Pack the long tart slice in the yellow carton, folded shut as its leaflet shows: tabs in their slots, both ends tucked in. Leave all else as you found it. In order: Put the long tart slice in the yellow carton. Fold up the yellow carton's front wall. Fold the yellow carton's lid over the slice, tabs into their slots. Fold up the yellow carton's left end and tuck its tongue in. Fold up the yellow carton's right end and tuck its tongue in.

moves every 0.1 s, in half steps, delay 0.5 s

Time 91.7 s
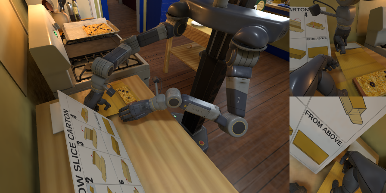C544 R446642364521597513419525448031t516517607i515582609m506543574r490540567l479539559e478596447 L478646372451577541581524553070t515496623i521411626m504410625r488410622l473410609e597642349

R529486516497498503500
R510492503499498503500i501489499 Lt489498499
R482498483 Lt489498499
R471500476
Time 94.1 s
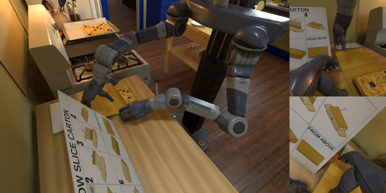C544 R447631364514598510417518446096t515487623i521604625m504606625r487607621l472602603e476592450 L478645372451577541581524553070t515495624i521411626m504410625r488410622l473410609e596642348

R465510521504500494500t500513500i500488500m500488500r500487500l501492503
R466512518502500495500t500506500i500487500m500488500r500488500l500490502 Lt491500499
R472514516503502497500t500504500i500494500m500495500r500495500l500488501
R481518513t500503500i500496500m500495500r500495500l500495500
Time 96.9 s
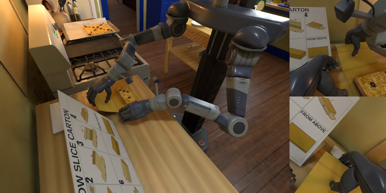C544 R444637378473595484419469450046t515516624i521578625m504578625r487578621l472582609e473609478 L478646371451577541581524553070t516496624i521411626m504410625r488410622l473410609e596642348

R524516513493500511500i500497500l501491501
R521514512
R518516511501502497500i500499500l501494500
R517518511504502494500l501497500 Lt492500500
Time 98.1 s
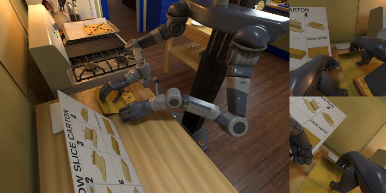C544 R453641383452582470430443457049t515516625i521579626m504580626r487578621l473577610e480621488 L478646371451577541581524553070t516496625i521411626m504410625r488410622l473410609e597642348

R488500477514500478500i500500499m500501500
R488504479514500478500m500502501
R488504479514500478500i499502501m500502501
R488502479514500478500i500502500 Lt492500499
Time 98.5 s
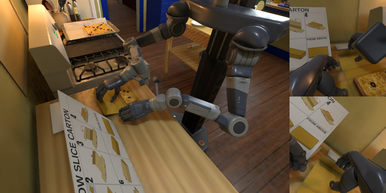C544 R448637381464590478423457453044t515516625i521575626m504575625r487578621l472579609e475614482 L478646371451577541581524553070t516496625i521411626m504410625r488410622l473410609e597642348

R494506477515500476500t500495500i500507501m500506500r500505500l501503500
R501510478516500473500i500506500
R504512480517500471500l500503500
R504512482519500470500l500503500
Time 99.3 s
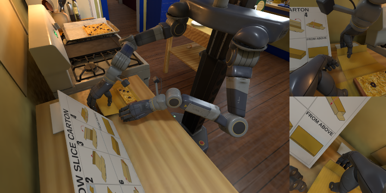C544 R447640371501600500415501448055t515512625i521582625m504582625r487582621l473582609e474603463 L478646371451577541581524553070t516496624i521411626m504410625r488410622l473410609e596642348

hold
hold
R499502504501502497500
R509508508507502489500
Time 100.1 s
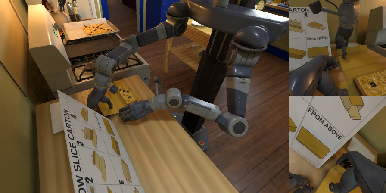C544 R449643368523596514418527450056t515511625i521582625m504583625r487583621l473585609e477598450 L478646371451577541581524553070t516496625i521411626m504410625r488410622l473410609e597642348

R512462511t500497500i500503500m500502500r500503500l500503500
R517456511503500497500i500502500 Lt490500499
R520458514503500497500t500497500i500503500m500503500r500503500l500500501
R525456517502500495500l500499501
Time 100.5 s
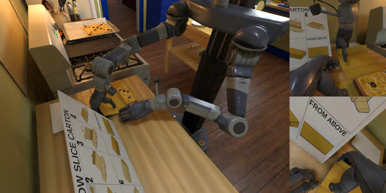C544 R454644370535591521422541453056t515511625i521582625m504583625r487583621l473585609e479597447 L478646371451577541581524553070t516496625i521411626m504410625r488410622l473410609e597642348

R531456521502500495500l500498501e491482510
R538458525504500494500l500501500e491484511
R543462527504500492500e492490513 Lt490500499
R546468529505500490500
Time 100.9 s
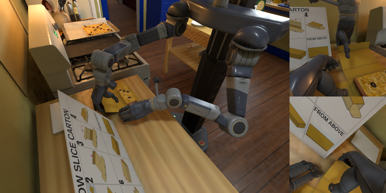C544 R458635372538589523423545454062t515509625i521585625m504585625r487586621l473588609e478594447 L478646371451577541581524553070t516496624i521411626m504410625r488410622l473410609e597642348

R546476529507500489500i500499500m500499500
R530488519506500492500
Rm500498500
Ri500498500
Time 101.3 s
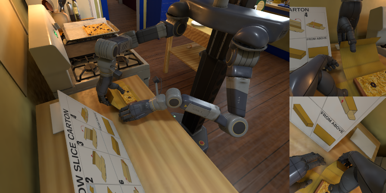C544 R466626377542587525425549455065t515508625i521587625m504587625r487587621l473589609e476591451 L478646371451577541581524553070t516496624i521411626m504410625r488410622l473410609e597642348

hold
R499500503501500497500t500502500i500499500m500499500r500498500l500498500
R489494504508500487500t500506500i500496500m500498500r500494500l500494500
R478486503515500476500
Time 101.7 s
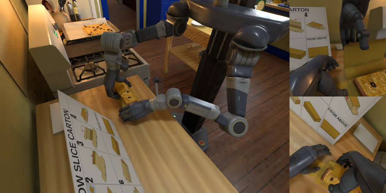C544 R472622381547584528428554457065t515508625i521587625m504587625r487587621l473589609e475591452 L478646371451577541581524553070t516496624i521411626m504410625r488410622l473410609e597642348

R476484504519500470500t500505500i500495500m500497500r500495500l499496500
R477488508517500471500t500504499i500495500m500496500r500495500l499496500
R483496512509500482500t500504499i500495500m500496500l500496500
R486502515t500504500i500494500m500495500r500496500l500496500
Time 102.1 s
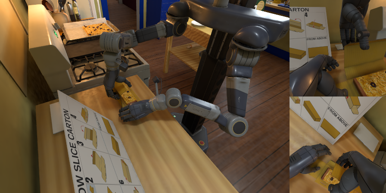C544 R471622381550581530430559459062t515509625i521586625m504586625r487585621l473586610e476590450 L478646371451577541581524553070t516496624i521411626m504410625r488410622l473410609e597642348

R487504517500500500500t500504500i500494500m500495500r500496500l500496500
R488506515t500504500i500494500m500495500r500495500l500496500
R489506512t500505499i500495499m500495499r500495500l500495500
R489506512t500505499i500495499m500496499r500495500l500496500 Lt490499500
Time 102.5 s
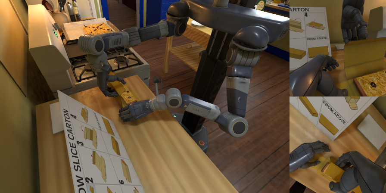C544 R467619383565566539444575466051t515516624i521581625m504582625r487578621l472580609e480583441 L478646371451577541581524553070t516496624i521411626m504410625r488410622l473410609e597642349

R488506515t500505499i499495499m500496499r500496500l500496500
R489506512m500497500l500497500
R492506507t500503500r500498500
R495506504t500505499i500497500m500498500r500499500 Lt490500499
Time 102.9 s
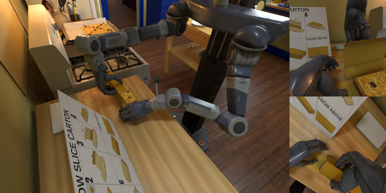C544 R465620385565566539444575466041t516520624i521575625m504576625r487573621l473575609e479584443 L478646371451577541581524553070t516496624i521411626m504410625r488410622l473410609e597642349

R496506501t500506499i500497500m500498500r500499500
R498508501t500507499i500496500m500497500l500498500
R498508501t500509499r500499500
R498508501i500496500m500497500r500499500 Lt490500499
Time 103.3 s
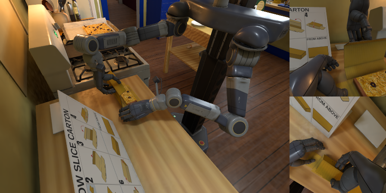C544 R462621387565566539444575466036t516522624i521572624m504573625r488569621l473571609e478585444 L478646371451577541581524553070t516495625i521411626m504410625r488410622l473410609e597642348

R498508501t500512498r500499500
R501510502t500513497i500496499r500499500
R509506508498500505500
R520504514492500513500t500515497i500495499m500497500r500498500
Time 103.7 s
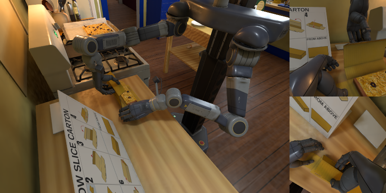C544 R461622387564566538443575466034t516521624i521569625m504572625r488568621l473570609e478585444 L478646371451577541581524553070t516495625i521411626m504410625r488410622l473410609e597642348

R525502519488500521500t501517496i500494499e472532567 Lt490500499
R531504521483500525500e470520574
R531506521482500527500t501519495i500493498m500496499r500497499e476518572
R531510521483500529500e483520563 L497514503496502501500
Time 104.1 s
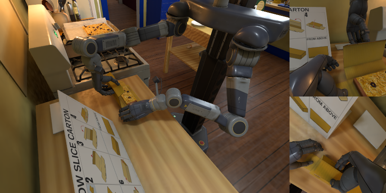C544 R461623387563568538442573465034t516521624i521569625m504571624r488568621l473569609e478586445 L478646371451577541581524553070t516496624i521411626m504410625r488410622l473410609e597642348

R531512521483500529500t501521494i500491498m500495499e489522554 L494514506493514498500
R531514521482500527500t501522494e493524549 L491512510489524498500
R527516518482500527500t501523494i500490498m500494499e496524544 L489512510486530496500t490501500
R527518518484500527500t501524493 L491512511486532496500
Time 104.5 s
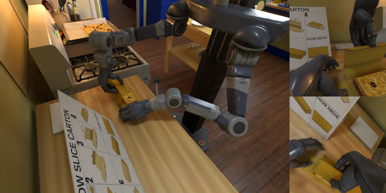C544 R466623390547583529429555457034t516521624i521569625m504572625r487568622l473569609e472591460 L478646371451577541581524553070t516496624i521411626m504410625r488410622l473410609e597642348

R525520517484502527500t501525492i499489497 L491512511487530498500
R525522517483502529500t501526492i499488497m500493498 L494512513485530499500
R525522519483500529500t502527492m500492498 L494512513485532499500e480458473
R524522519483500529500t502528491i500487497 L494512513485532501500e480462479
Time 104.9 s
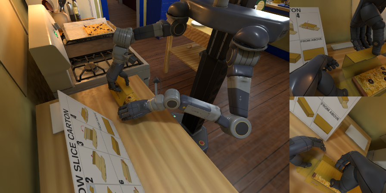C544 R471626393526595515418530451034t516522624i521570625m504572625r487568622l473569609e470595472 L477646373460580544589524538070t516495624i521411626m504410625r488410622l473410609e594635340

R521524518483500529500 L496512512486532503500e481472488
R519524519484500527500t502530490i500485496m500491497 L498510511486532503500t489501499
R519520519484500527500 L499510511486528503500t493501499r500503500l500501500
R517518519483502529500t501531489i499484496m500490497r500495499e503512516 L499510511489524504500t497495500i500505500m500502500r500505500l500503500
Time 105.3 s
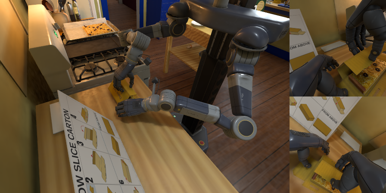C544 R475630395502600501414503449034t516523624i521570625m504573625r487568622l473569609e470600479 L476645376473585545596524514070t516495625i521411626m504410625r488410622l473410609e589624332

R516518522484502527500t501531488i499483495 L501510510491522503500t498495500l500503500
R515518525485500524500t500529489i499484496 L503508509492522503500t498494500m500503500r500504500l499501499
R511518526486500522500t499522493i499488497m500493499r501497499 L503508509492520503500l499499499
R505518528488500519500t499519494i500489497m500494498 L503506509492518503500t497496500i500508501m500503500r500503500l499499498
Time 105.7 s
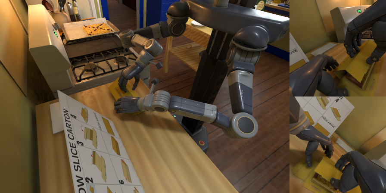C544 R479634398479597487417475450032t518524624i521570625m504572625r487568622l473569609e472605485 L476645378482589542597524491070t516495625i521409625m504410625r488411622l473411609e584618330

R502520529491500516500t498514496i500492498m500496499r500499500l500501500 L503506509492516503500t496497500m500503500r500503500l499499498
R498518530493500515500t497505499i500496500m500498500r500501500l500503500 L504504507494514502500t496499500m500503500r500503500l499501498
R495516527493502511500t497498500i499500500m500499500r500503500l500504500e501494523 L503504503496510501500t496502500i500506500
R493512523494502508500t497498500 L503504503496508501500t496507500i500501500m500496500r500492500l500495500
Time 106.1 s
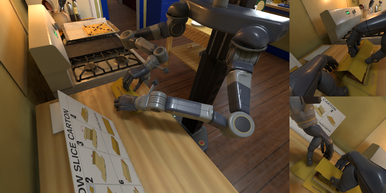C544 R481637401460588476424453455030t519526624i521570625m504571625r487568621l473569609e473608488 L476646380487591540594525475064t519489625i521408625m504413625r488416622l473418611e581618330

R493508517t497498500m500499500r500502500 Ll500490499
R498506511t497499500 L503504503498504501500t496508500i500499500
R498504507i500499500 Lm500498500
Li500499500
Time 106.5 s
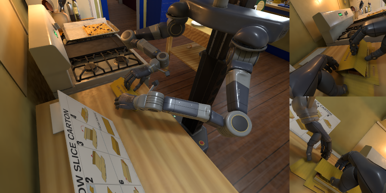C544 R480640407450581470430442458031t517525624i521570625m504571625r488569621l473572609e474608493 L476646381489592538591525466056t519485625i521413626m504416625r488419622l472418609e579617331

Rm500499500 Lt497508500
hold
Rt498499501i501499501 L503502501t497509500
L502492499497496499500
